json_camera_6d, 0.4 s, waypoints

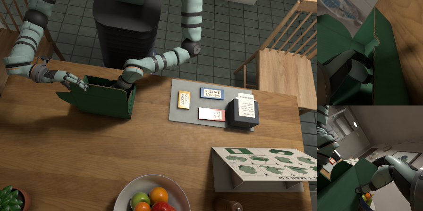R -280 -58 766, 59 55 60, 75 -11 -65, 69, tips 17 -1 105, 17 80 105, 3 79 105. L -206 -30 1014, -9 51 85, 88 -37 31, 29, tips 12 -18 104, 18 -60 105, 3 -60 105. Base. Camera 977, 12 -34 -93
{"right": {"position": [-0.280, -0.058, 0.766], "rotation": [0.292, -0.830, 0.475, 0.754, -0.105, -0.648], "gripper": 0.069, "thumb": [0.017, -0.001, 0.105], "index": [0.017, 0.080, 0.105], "middle": [0.003, 0.079, 0.105]}, "left": {"position": [-0.206, -0.030, 1.014], "rotation": [-0.473, -0.775, 0.419, 0.877, -0.367, 0.311], "gripper": 0.029, "thumb": [0.012, -0.018, 0.104], "index": [0.018, -0.060, 0.105], "middle": [0.003, -0.060, 0.105]}, "base": [0.000, 0.000, 0.000]}

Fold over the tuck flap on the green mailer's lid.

{"right": {"position": [-0.279, -0.065, 0.777], "rotation": [0.214, -0.541, 0.813, 0.792, -0.390, -0.469], "gripper": 0.053, "thumb": [0.013, 0.007, 0.105], "index": [0.018, 0.073, 0.106], "middle": [0.003, 0.075, 0.105]}, "left": {"position": [-0.207, -0.026, 1.025], "rotation": [-0.478, -0.776, 0.411, 0.873, -0.366, 0.324], "gripper": 0.031, "thumb": [0.021, -0.017, 0.105], "index": [0.018, -0.061, 0.105], "middle": [0.003, -0.061, 0.105]}, "base": [0.000, 0.000, 0.000]}
